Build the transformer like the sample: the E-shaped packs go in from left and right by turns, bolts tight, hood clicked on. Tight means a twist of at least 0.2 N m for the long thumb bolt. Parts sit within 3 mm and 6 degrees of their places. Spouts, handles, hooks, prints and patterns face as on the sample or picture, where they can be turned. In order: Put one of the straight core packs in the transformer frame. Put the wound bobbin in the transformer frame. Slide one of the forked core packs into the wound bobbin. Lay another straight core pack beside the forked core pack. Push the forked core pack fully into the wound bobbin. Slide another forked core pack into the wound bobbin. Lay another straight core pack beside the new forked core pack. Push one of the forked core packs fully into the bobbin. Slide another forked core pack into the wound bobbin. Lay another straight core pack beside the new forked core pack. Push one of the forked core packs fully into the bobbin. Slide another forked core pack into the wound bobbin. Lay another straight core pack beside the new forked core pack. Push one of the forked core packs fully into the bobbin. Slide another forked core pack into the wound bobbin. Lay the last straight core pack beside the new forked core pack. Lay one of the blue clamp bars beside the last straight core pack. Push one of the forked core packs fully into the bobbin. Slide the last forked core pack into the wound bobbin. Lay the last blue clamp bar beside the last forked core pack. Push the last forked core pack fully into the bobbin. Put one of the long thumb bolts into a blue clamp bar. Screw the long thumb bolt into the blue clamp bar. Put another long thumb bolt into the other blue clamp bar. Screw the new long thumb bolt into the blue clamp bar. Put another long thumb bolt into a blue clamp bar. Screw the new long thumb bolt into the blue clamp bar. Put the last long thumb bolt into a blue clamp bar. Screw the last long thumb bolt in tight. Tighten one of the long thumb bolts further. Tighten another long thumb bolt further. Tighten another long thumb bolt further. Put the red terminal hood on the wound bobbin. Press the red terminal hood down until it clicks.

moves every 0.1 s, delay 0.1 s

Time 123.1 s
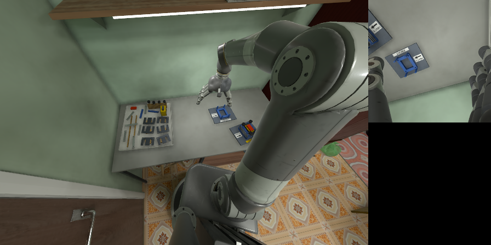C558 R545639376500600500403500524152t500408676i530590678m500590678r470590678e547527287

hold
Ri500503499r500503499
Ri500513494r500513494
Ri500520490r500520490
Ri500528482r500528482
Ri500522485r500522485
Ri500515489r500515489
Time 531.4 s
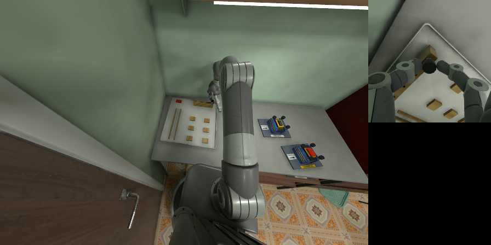C558 R558688422502600496549496413023t500475676i530623658m500522678r470624657e544571339

Rt500504499i500501499m500493498r500499501
Rt500512495i500498502m500480491r500494505
Rt500521491i500494505m500468484r500493506
Rt500522490i500491507m500466482r500492506
Rt500523491i500490507m500466483r500492506
Rt500522491i500493505r500492506
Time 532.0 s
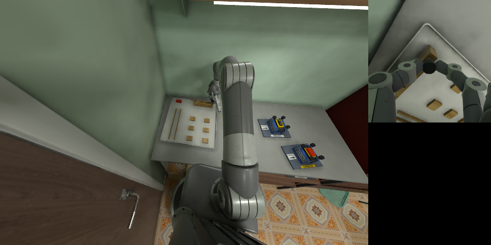C558 R558688422502600496549496413018t500478675i530616664m500519677r470618663e544571339

Rr500492505
Ri500501499r500492505
Rr500492505
Rr500492505
Rr500492505
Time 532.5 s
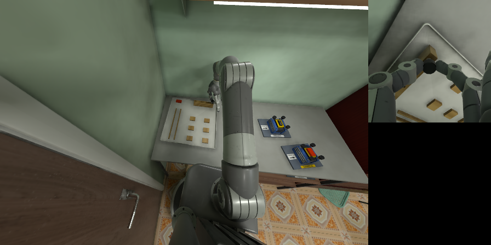C558 R558688422502600496549496413017t500478675i530604673m500519677r470606671e544571339

hold
hold
hold
R500495500
R500486500
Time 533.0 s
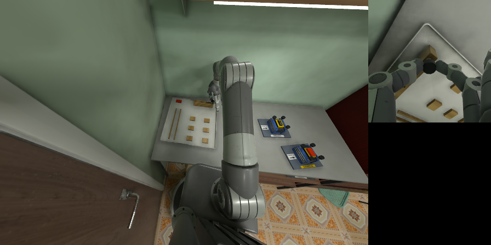C558 R558688422502600496549496413017t500478675i530603673m500519677r470598675e544571339

R500472500e504487492
R500457500
R501454499500499500500
R502463498500497500500
R508477496499492500500
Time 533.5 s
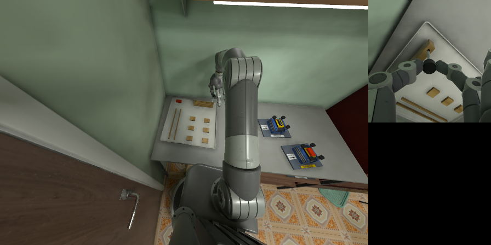C558 R558671422502600497549496413017t500478675i530603673m500519677r470598675e544563334

R516490492499483500500
R525498486500472501500
R533500481500463501500
R538500478500458500500
R538500477500456500500
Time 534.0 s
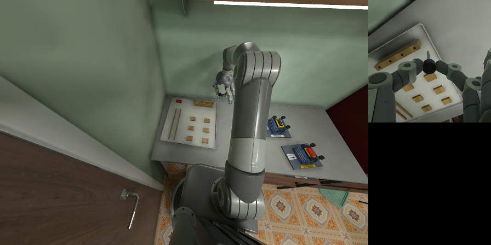C558 R569664416503600498581496441017t500478675i530603673m500519677r470598675e551556328

R538499477500456500500
R539499477499456500500
R539500478499456500500
R539500478500456500500
R539500477500457500500e531493480
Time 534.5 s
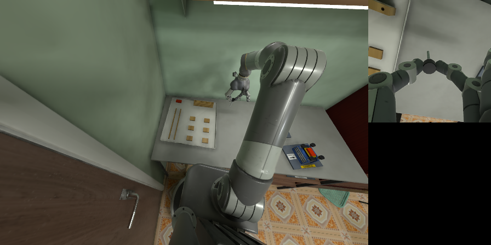C558 R591664404504600501597496523017t500478675i530603673m500519677r470598675e566549319

R538499478500458500500
R537500478499458501500
R536500479499458501500
R537500479500458500500
R537500479500459500500
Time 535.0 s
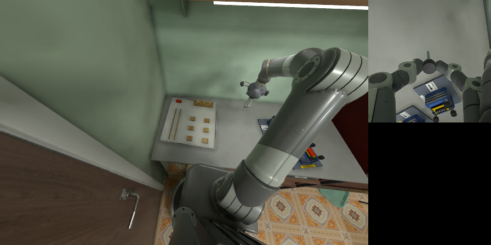C558 R612665391502600503549497587017t500478675i530603673m500519677r470598675e582547308

R535500479500460500500
R535500480500460500500
R535500480500460500500
R535500480500460500500
R536500480500460500500e528511481
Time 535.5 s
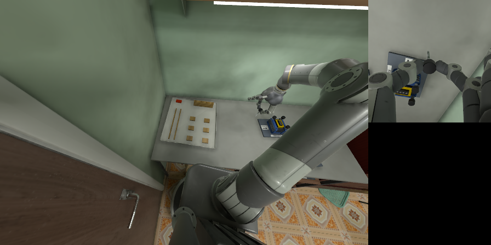C558 R632665380499600504473496596017t500478675i530603673m500519677r470598675e596548298

R535500480500460500500e529513481
R536500480500460500500e526513483
R535500480500459500500e530518479
R536500480500458500500e536525473
R535500480500462500500e531525476
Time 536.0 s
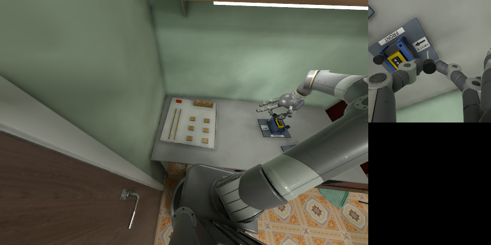C558 R651665368496600502412496548017t500478675i530603673m500519677r470598675e611556287

R528501484500470500500e519517485
R516505491500479500500
R508510496500489499500
R503510499500496499500
R501505500
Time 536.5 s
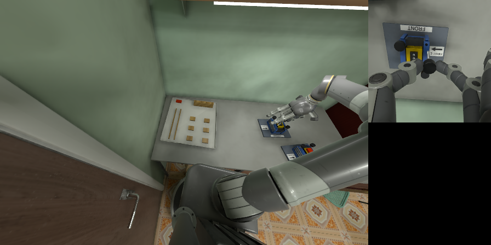C558 R664667361496600500400496500017t500478675i530603673m500519677r470598675e622565280

R499501500
hold
R500500500500500500500
hold
hold
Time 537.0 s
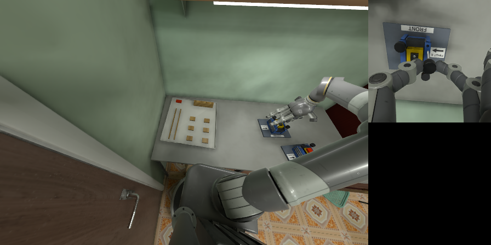C558 R664668361496600500400496499017t500478675i530603673m500519677r470598675e622566280

R499501496499500499500
R500503492499500498500
R500505494
R500505497
R500504499499500500500
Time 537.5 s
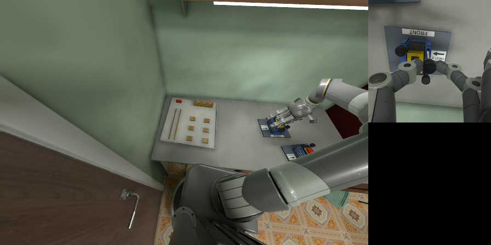C558 R664670359498600499400498499017t500478675i530603673m500519677r470598675e622565279

hold
hold
hold
R500501501
R501503501
R501504500
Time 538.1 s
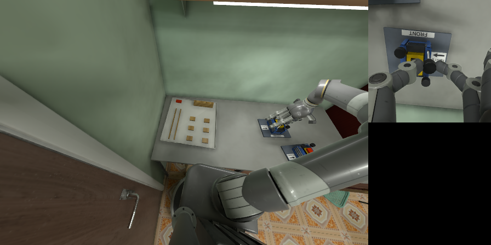C558 R664671359498600498400498499017t500478675i530603673m500519677r470598675e622565280

R500504500
R499503500
hold
R500500500
hold
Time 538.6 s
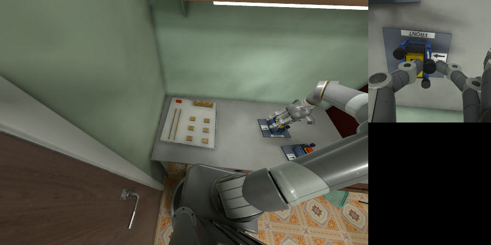C558 R665673359498600498400498499017t500478675i530603673m500519677r470598675e622566280

R500500500
R500502500
R500504500
R500505500
R499505500
R499505500
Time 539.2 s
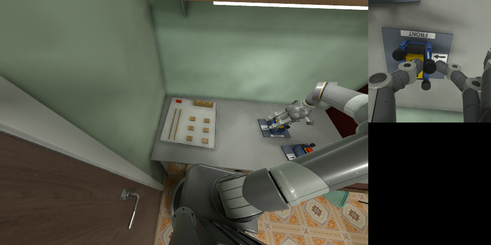C558 R665675359498600498400498499017t500478675i530603673m500519677r470598675e623567280

R500505499
R500504499
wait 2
R500502500
R500501500
R500499499
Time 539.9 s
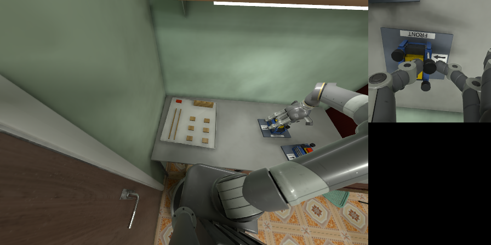C558 R665675359498600498400498499017t500478675i530603673m500519677r470598675e623567280

R499498499
R499499500
R500502500
R500504500
R500503500
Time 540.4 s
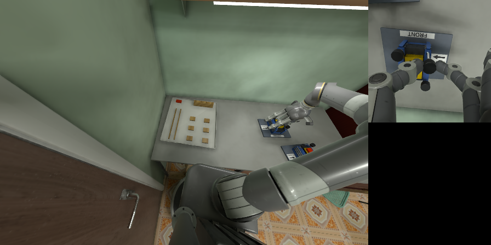C558 R664675359498600498400498499017t500478675i530603674m500519677r470598675e623567280

hold
R500500500
hold
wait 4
R501502500500495500500
R500504500500490500500
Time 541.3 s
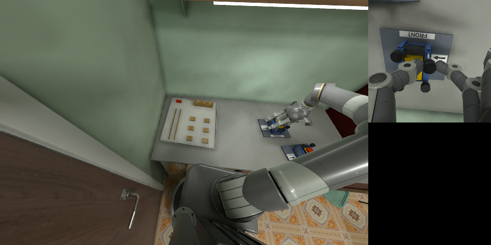C558 R664676359498600498400498499017t500478675i530603674m500519677r470598675e623567280

R500508500500483500500
R500510500500476500500
R500510500501477500500
R500509500501482500500e506508497
R499507500500490500500e504507498
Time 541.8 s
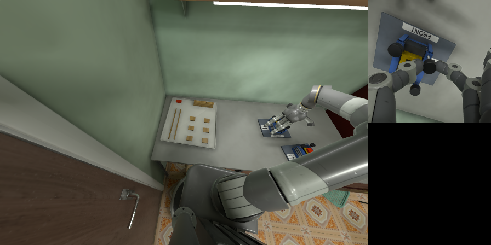C558 R665681358498600498406498465017t500478675i530603674m500519677r470598675e625570280

R500507500500496500500
hold
hold
hold
Rt500502501m500491499r500508495
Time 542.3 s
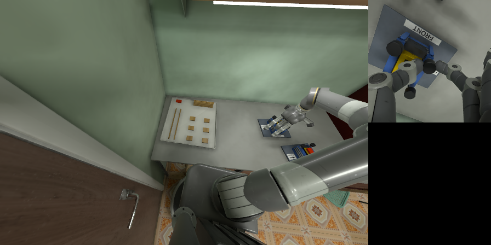C558 R665683359498600498410497456017t500478675i530603674m500519677r470598675e626572280

Rt500503502m500486495r500514492
R499500500t500505502r500514492
Rt500509500r500513491
Rt500512498
Rt500515495r500505496
Rt500516492r500505496
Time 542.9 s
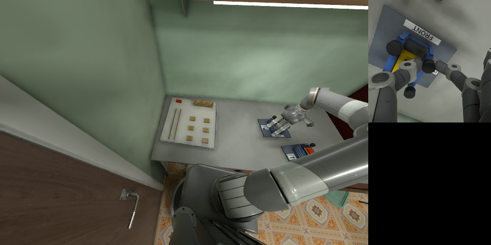C558 R665683359499600498410498456019t500477678i530603674m500519678r470614666e626572280

Rt500514493m500486495
hold
hold
hold
R499500500500522500500t500503498i500508495r500507494e494493506
R498500500500544500500t500505497m500486495e485483517
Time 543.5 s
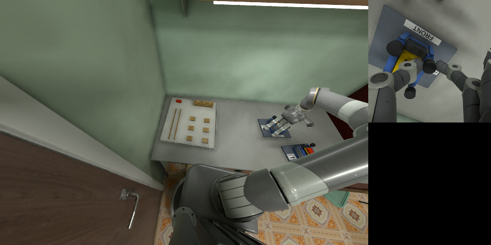C558 R665683359498600498408497460019t500477677i530603674m500519678r470616664e626572280

R499500501499550499500t500507497i500508495r500507494e479480522
R500499501499551499500t500511495i500509494r500507493
R501499500500551499500t500515495i500508493r500507494
R501499500500551499500t500518494i500509493
R501499500500550499500
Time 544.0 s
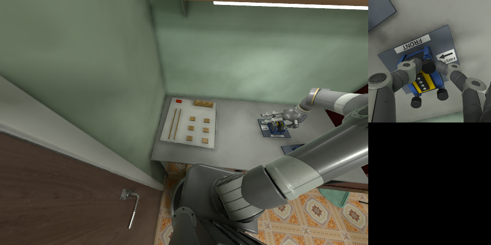C558 R664683359498600500416498554019t500477676i530615665m500519677r470622659e618565288

R500499500500550499500
R500499500500551500500t500502500i500507494
R500499500500551500500t500503499
R500499500499550499500t500504499m500486495
R500499499499551500500t500508498
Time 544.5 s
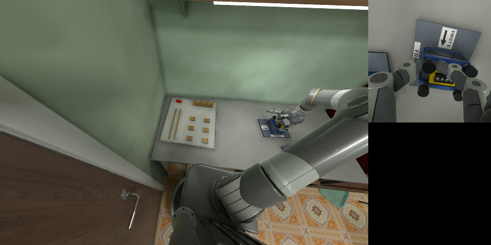C558 R664683359499600502499498600020t500476677i530624658m500519678r470625657e613561293

R500499498499553500500t500510497
R500499498499553500500t500513495
R500499498499553500500
R500499498499553500500
R500499498499553500500
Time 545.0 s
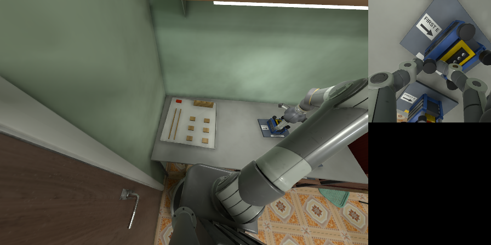C558 R664683359500600501585499553019t500478676i530625657m500520678r470625657e606559300

R500499498499554500500
R499499498499555500500t500502499
R499499498500555500500t500503499
R499499498500555500500t500504498m500486495e489501512
R498500498499556500500t500507498
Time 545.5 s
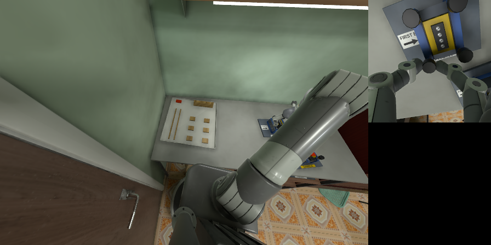C558 R665683359501600501588499452020t500476677i530625657m500519678r470625657e599559309

R498500499499556501500t500510497
R497499499500555501500t500513496
R497499499500555500500
R498499499500555500500
R498498500500556501500t500503499e488505513
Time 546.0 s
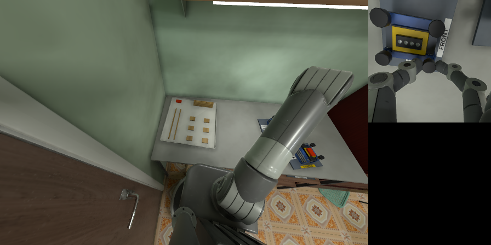C558 R665683359501600500498500400019t500477677i530625657m500519678r470625657e592561317

R498496500500556501500t500505498
R498496500500554500500t500507497
R498496501499538500500t500510496
R499497501499515500500t500513495
R500498500500502500500t500515494
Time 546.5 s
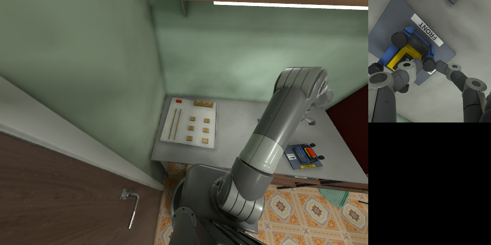C558 R665682359500600500421500438019t500477676i530625657m500519678r470625657e586565324

hold
R499498500t500495500m500498499
Rt500483499m500512500
Rt500481498m500511499
Rt500481499m500511499
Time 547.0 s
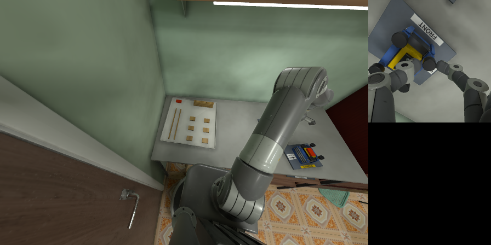C558 R664682359500600500421500438031t500470676i530625657m500524678r470625657e585565325

Rt500497500m500504500
Rt500506501m500500501
Rt500510501m500498501
hold
Rm500498500
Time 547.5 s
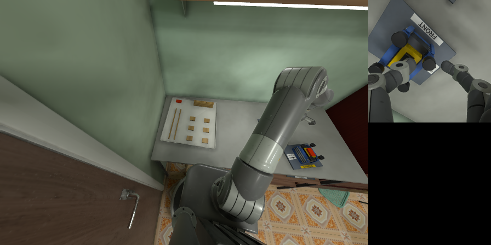C558 R664682359500600500422500438041t500466676i530625657m500530678r470625657e585565325

Rt500502500
hold
Rt500501500
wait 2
R500499500500483500500
R500499500500459500500
R500499499500446500500
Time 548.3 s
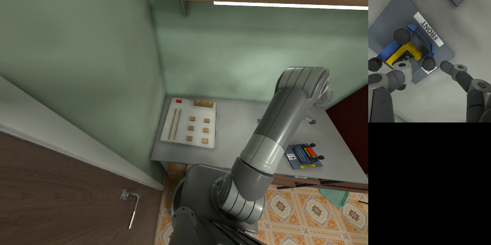C558 R664682359500600500435500424036t500469676i530625657m500529678r470625657e586564324

R500500499500444500500e515491481
R500500500501444500500
R501500500501444501500
R500500500500444501500
R500501500500444500500
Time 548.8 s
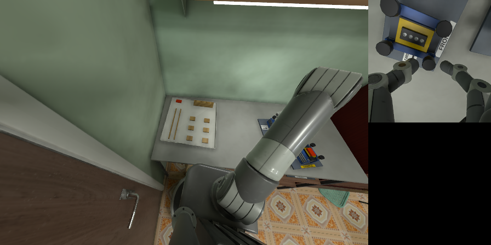C558 R665682359500600500538500408036t500469676i530625657m500529678r470625657e594560315

R500500500500444500500
R500499500500444500500
R500500500501445500500
R499500500500446501500
R500500500500447501500
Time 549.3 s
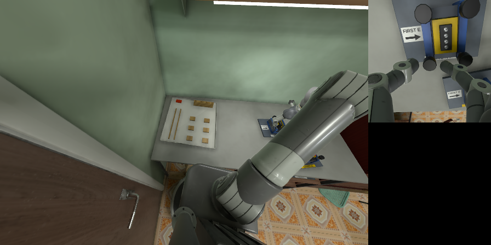C558 R665682359500600500600500491036t500469676i530625657m500529678r470625657e600558307

R500500500500447500500
R500500499500446500500e514500485
R500500500500446500500
R500500500500447501500
R499500500500447501500
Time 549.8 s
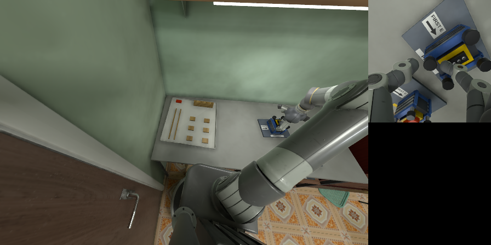C558 R664682359500600500557500582036t500469676i530625657m500529678r470625657e607559299

R500500500500447500500
R500500499500448500500
R500500500500449500500
R500500500500449501500
R500500500500449501500
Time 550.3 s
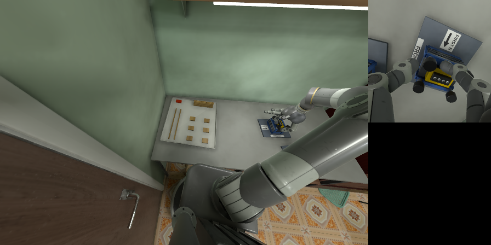C558 R664682359500600500460500592036t500469676i530625657m500529678r470625657e612561293

R501500500500449500500
R500500500500449500500e510506488
R499500500500449500500
R500500500501449500500
R500501500500450500500e512509487
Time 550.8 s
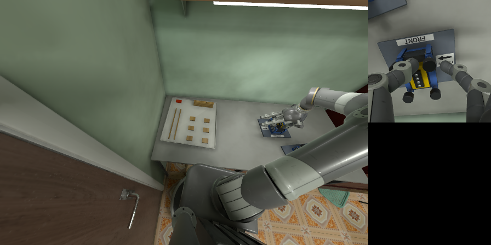C558 R664682359500600500401500516036t500469676i530625657m500529678r470625657e618564287

R499502500500449501500e521519479
R500502500500457501500e522523477
R502501499500478500500
R500500501
hold
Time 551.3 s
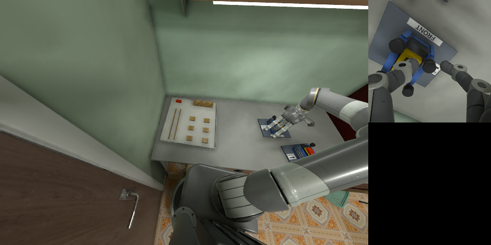C558 R665682359500600500414500449036t500469676i530625657m500529678r470625657e626571279

hold
Rt500507500m500490502
Rt500512500m500480493
Rt500520499m500480493
Rm500480492
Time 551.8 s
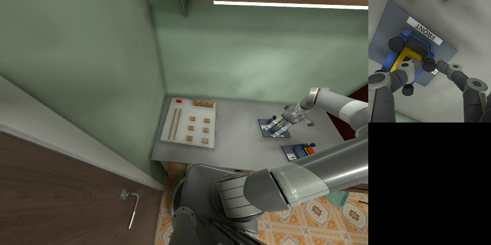C558 R665683359500600500414500449021t500475676i530625657m500519677r470625657e626571279

Rt500517498m500481492
Rt500517495
Rt500517493
Rt500517490
Rt500514490
Rt500512490
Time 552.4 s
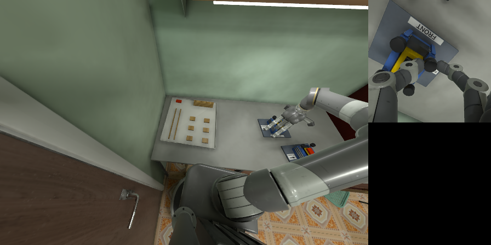C558 R665682359500600500414500449019t500479677i530625657m500521677r470625657e626571279

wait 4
R500497500
R499496500
hold
hold
R499497500500522499500e488486511
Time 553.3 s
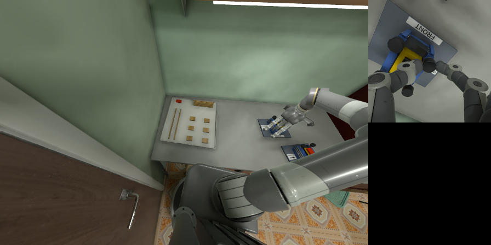C558 R664683359499600499414499449019t500477674i530625657m500519676r470625657e626571279

R499497500500544499500e477476523
R499496500500551499500
R500496500500551500500
R500497500500551500500
R499497500500552499500
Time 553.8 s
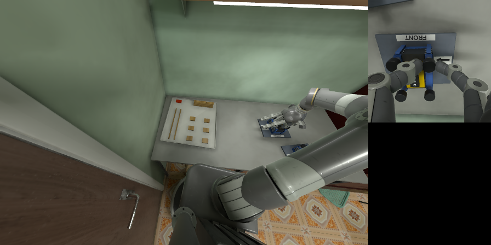C558 R664683359499600500402499520019t500477674i530625657m500519676r470625657e619565287

R499497500500551499500
R499497500500551499500
R499497500500551500500
R499497500500551500500
R499497500499551500500
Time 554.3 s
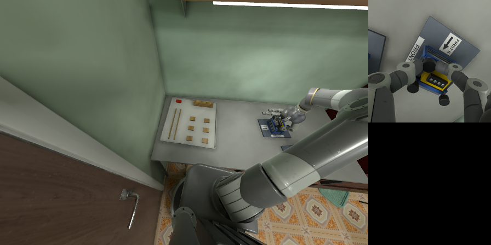C558 R664683359500600500464499593019t500477674i530625657m500519676r470625657e613562292

R499497499499552500500
R499497499500553500500
R499497499500553500500
R499497500499553500500
R498497500499554500500t500503503
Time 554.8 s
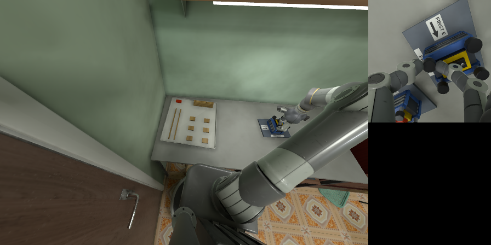C558 R664683359500600501561500579019t500477674i530625657m500520677r470625657e607559299

R498497500499554500500t500505505
R498498499500553500500t500509504e489499511
R498499499500553500500t500511503
R498500499499555500500t500513499
R498502499499556500500t500514495
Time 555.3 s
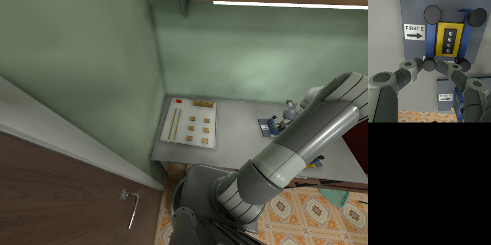C558 R665682359500600501599500487019t500477680i530625657m500519677r470625657e601559306

R498503499500556500500
R498503499500556500500e489502513
R498502499499556500500t500501494
R498502499499556501500t500497494
R498502500500556501500t500495494
